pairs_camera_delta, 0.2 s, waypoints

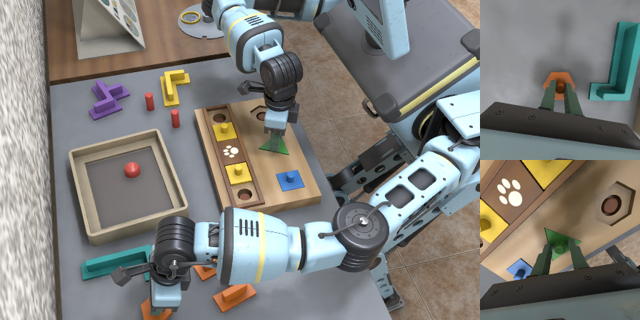R 86 -47 1339, 0 67 75, 19 -73 65, 34. L -161 275 1081, -27 66 71, -14 -75 65, 17. Base. Camera 1022, 0 -66 -75

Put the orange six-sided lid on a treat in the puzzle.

R: position x=-1 y=-11 z=-11 rotation rx=+0.0 ry=-0.2 rz=-0.2 | L: position x=+1 y=-11 z=-10 rotation rx=+0.0 ry=+0.5 rz=+0.6 grip=-6 | base forward=+0 left=+0 turn_left=+0.0
